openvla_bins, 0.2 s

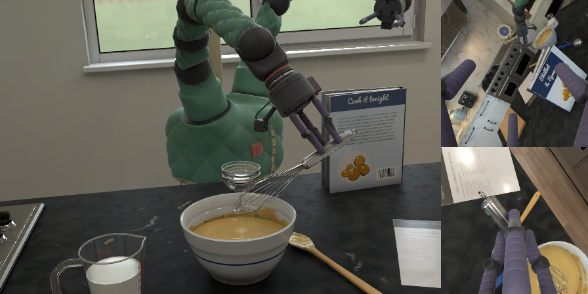R 206 -6 1048, 55 81 -18, -4 -19 -98, 30. L 454 -381 1554, -50 35 -79, -74 30 60, 102. Camera 550, -6 -95 -30

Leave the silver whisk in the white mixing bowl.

126 132 129 128 128 128 1 128 128 128 128 128 128 255
